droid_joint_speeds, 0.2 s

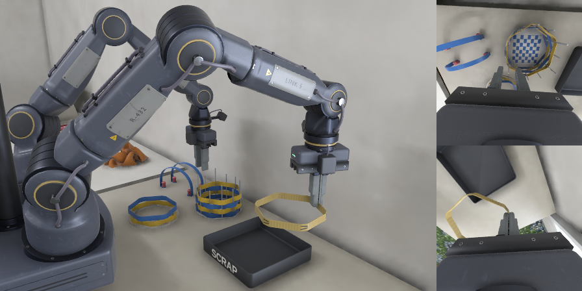R joints 18 38 8 73 -27 68 -72, 548 -363 201, -1 0 -100, 94 -34 0, 0. L joints -32 50 -30 88 4 49 11, 520 113 137, 1 0 -100, 7 -100 0, 27. Torso joints 561. Base. Camera -23 -924 576, 48 82 -31, 86 -51 -1

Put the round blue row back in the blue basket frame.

[0.00, 0.01, 0.00, -0.01, 0.00, 0.00, 0.00, 1.00, -0.37, -0.27, 0.05, 0.80, -0.12, -0.43, -0.21, 0.76, 0.000, 0.000, 0.000, 0.00]
